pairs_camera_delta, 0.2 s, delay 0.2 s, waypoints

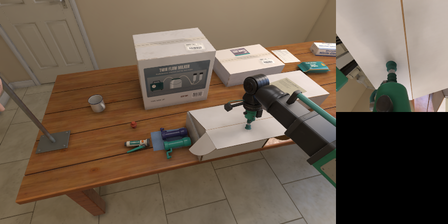R 331 67 734, 8 86 50, -21 -48 85, 0. Camera 831, -1 -67 -74

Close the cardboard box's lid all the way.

position x=+11 y=+55 z=+31 rotation rx=+2.2 ry=-0.1 rz=+0.1
